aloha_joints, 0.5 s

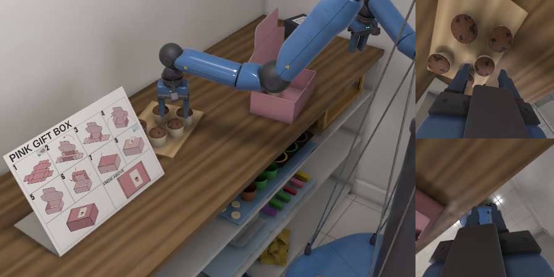R joints -1 6 108 0 -105 3, 496 -206 143, 16 0 -99, -4 -100 0, 30. L joints 46 24 75 6 -98 -76, 452 566 100, 9 -5 -99, -51 -86 0, 68. Torso joints 798. Base. Camera -952 1143 1105, 72 -36 -59, -44 -90 0
[0.800, 0.427, 1.306, 0.103, -1.704, -1.325, 0.72, -0.025, 0.110, 1.890, -0.007, -1.840, 0.059, 0.32, 0.798, 0.000, 0.000, 0.000]

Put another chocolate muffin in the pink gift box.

[0.803, 0.426, 1.256, 0.103, -1.653, -1.333, 0.69, -0.025, 0.110, 1.889, -0.007, -1.840, 0.059, 0.32, 0.798, 0.000, 0.000, 0.000]
